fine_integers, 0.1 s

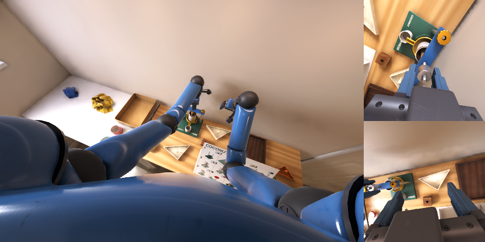R 553 -208 367, 42 0 -91, -22 -97 -11, 94. L 640 7 251, 0 0 -100, 99 12 0, 36. Base. Camera 96 10 962, 49 8 -87, 15 -99 0
55320,-20762,36710,-29907,3766,-6514,9400,64025,692,25055,20888,23455,66,3573,0,0,0

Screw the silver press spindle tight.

55305,-20760,36716,-29907,3767,-6516,9400,63955,681,25010,18908,25047,12,1973,-1,-1,-2
